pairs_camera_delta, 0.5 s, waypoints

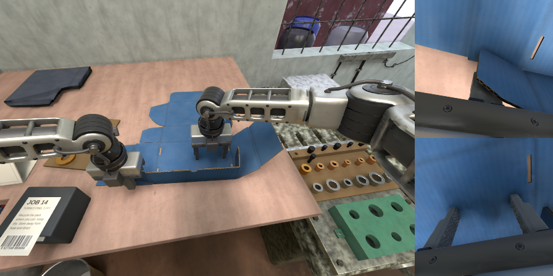R 10 55 558, 0 65 76, 100 -5 4, 75. L -214 131 484, 0 66 75, 100 -6 5, 0. Base. Head 0 49. Camera 470, 0 -66 -75

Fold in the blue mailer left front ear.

R: position x=+2 y=+12 z=+9 rotation rx=-0.6 ry=+0.0 rz=+0.0 | L: position x=+38 y=-48 z=+43 rotation rx=+0.1 ry=+0.4 rz=-0.3 | base forward=+0 left=+0 turn_left=+0.0
